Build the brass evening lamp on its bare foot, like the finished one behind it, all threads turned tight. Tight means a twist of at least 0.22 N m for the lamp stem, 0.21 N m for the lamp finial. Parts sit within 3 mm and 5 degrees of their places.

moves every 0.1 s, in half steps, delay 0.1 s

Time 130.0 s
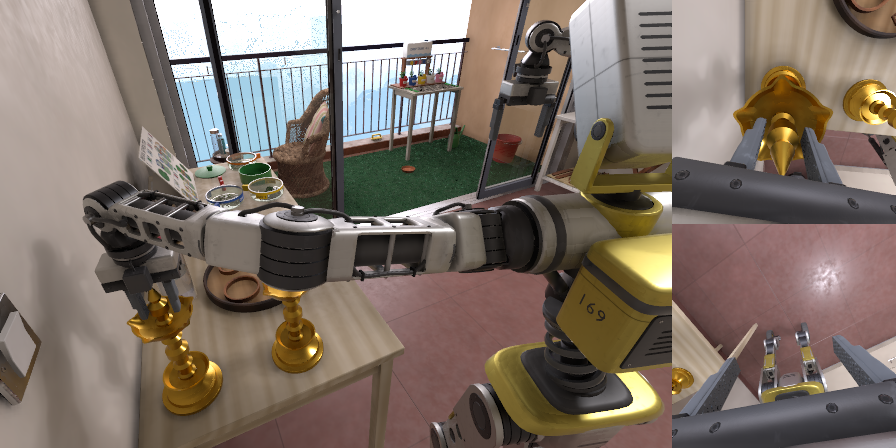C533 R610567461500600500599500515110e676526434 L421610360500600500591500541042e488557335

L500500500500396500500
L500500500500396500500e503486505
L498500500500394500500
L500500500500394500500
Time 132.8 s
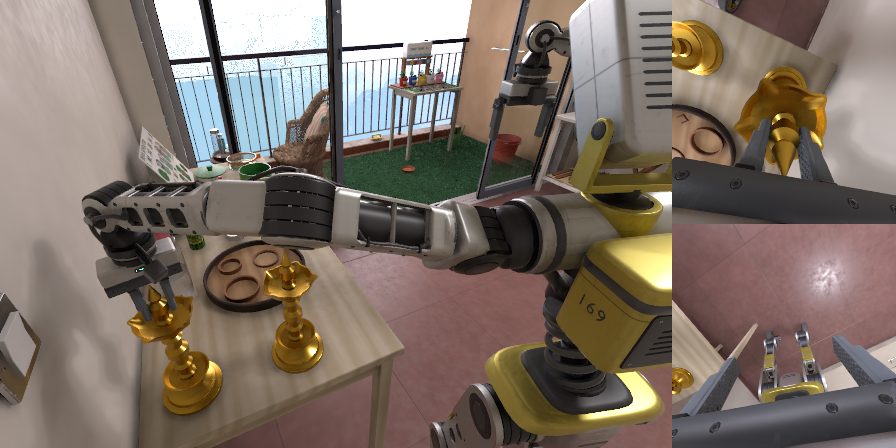C533 R610567461500600500599500515110e676526434 L420611359500600500409500459031e490548340

L502500502500606500500
L502500502500606500500
L502500502500606500500e499508496
L502500502500606500500
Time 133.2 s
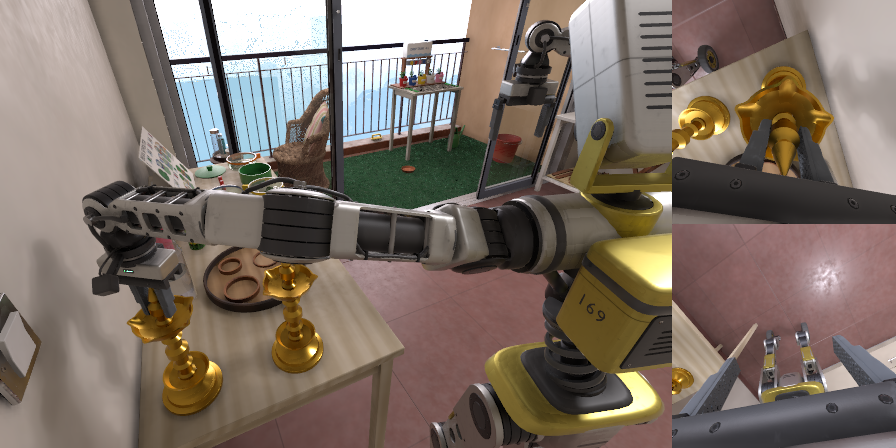C533 R610568461500600500599500515110e676526434 L420611359500600500406500535031e489551338

L502500502500606500500
L502500502500606500500
L502500502500606500500
L502500502500604500500
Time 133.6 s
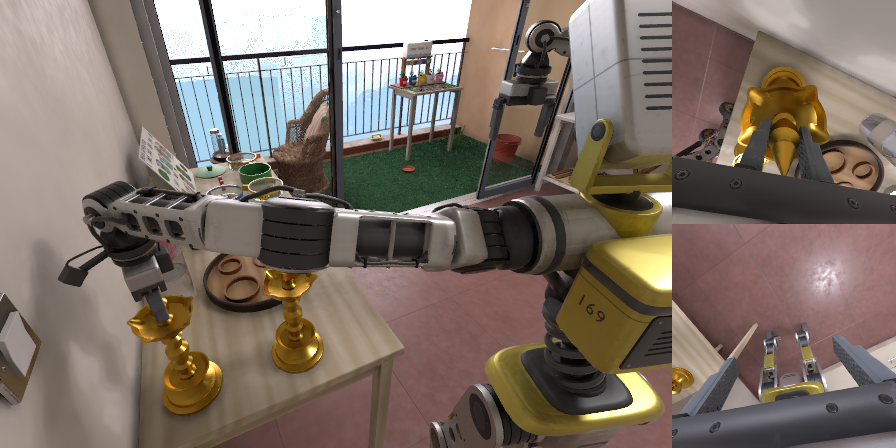C533 R610567461500600500599500515110e676526434 L420611359500600500458500591031e489554337

L502502502500604500500e498504498
L502502502500606500500
L502502502500606500500
L502502502500606500500
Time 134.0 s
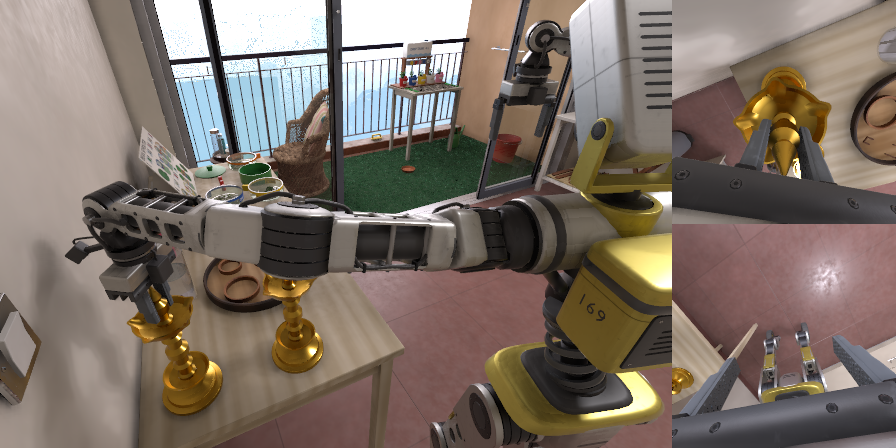C533 R610568461500600500599500515110e676526434 L420611360500600500533500594031e489555336

L502502500500606500500
L502502500500606500500
L502502500500606500500
L502502500500606500500
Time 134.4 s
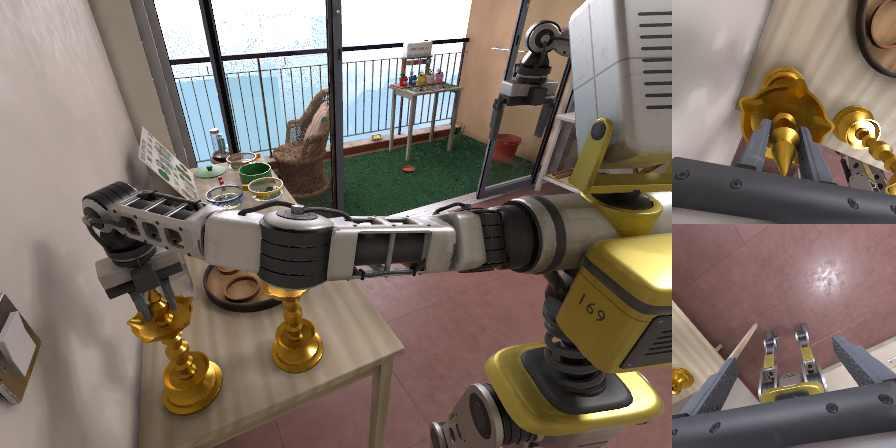C533 R610568461500600500599500515110e676526434 L420611360500600500590500544031e488558335

L502502500500606500500
L502502500500606500500
L502502500500606500500e502498498
L502502500500604500500
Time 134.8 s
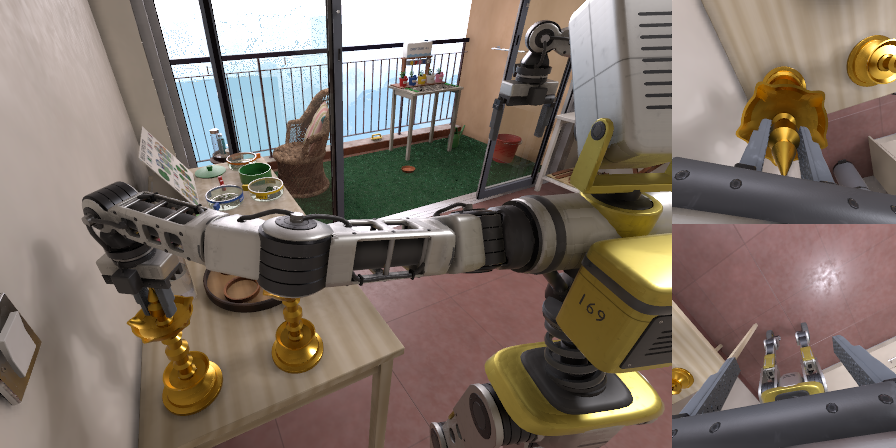C533 R610568461500600500599500515110e676526434 L420611360500600500595500469031e488559335

L502502500500600500500
L502502500500588500500
L502502500500554500500
hold
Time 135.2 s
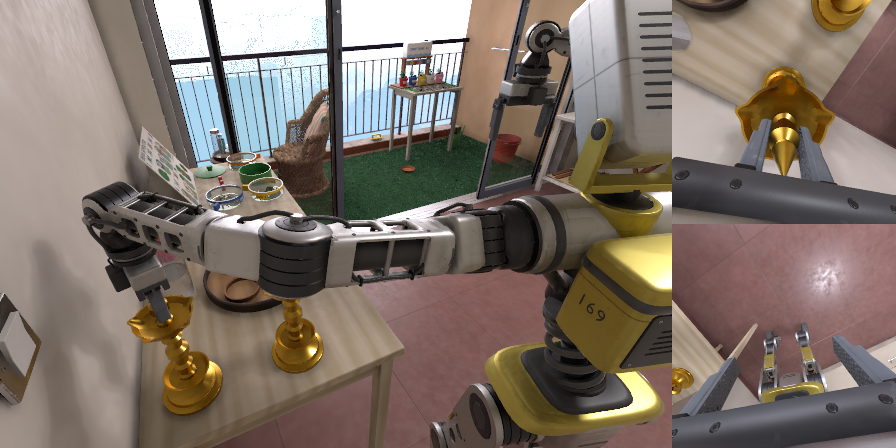C533 R610568461500600500599500515110e676526434 L420611360500600500561500421031e488560335

hold
L500502502500500500500
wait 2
L502502500500480500511
L502502500500458500500
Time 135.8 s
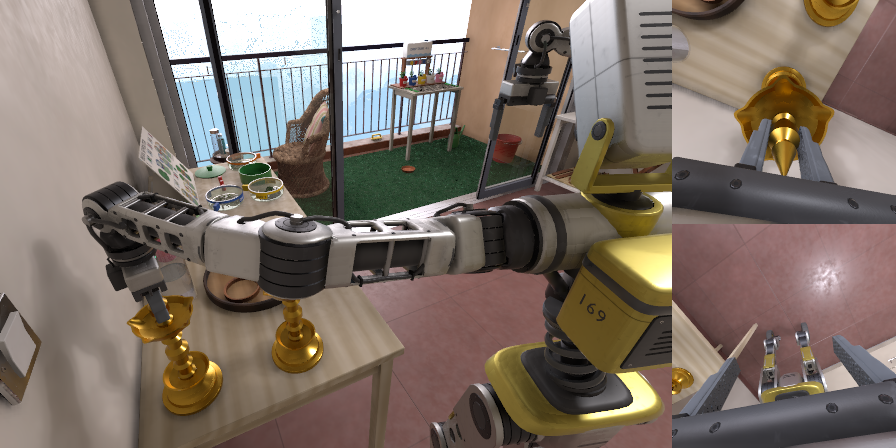C533 R610567461500600500599500515110e676526434 L420611360500600500560500420031e488560335

L500500500500428502500
L498498500500406502500
L498500500500396500500
L500500500500394500500
